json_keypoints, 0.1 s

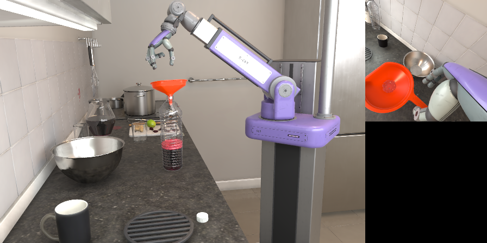R 421 -326 401, 1 27 -96, 82 -55 -15, 53, tips 15 13 122, 24 82 123, 6 82 123, -9 32 79, -18 32 71. Camera 1414 547 476, -76 -60 -23, -61 79 -3
{"arm": {"points": [420.4, -357.8, 517.1, 391.4, -305.6, 406.8, 451.5, -346.2, 396.1], "thumb": [15.1, 13.4, 122.2], "index": [23.8, 81.7, 123.1], "middle": [6.0, 81.8, 122.8], "ring": [-8.8, 31.7, 78.5], "little": [-18.4, 32.2, 70.6]}}

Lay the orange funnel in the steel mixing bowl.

{"arm": {"points": [411.1, -366.2, 496.5, 381.9, -312.9, 386.8, 441.2, -354.8, 375.2], "thumb": [15.3, 13.3, 122.2], "index": [23.8, 81.4, 123.0], "middle": [6.0, 81.6, 122.9], "ring": [-8.9, 31.6, 78.3], "little": [-17.7, 32.4, 70.9]}}
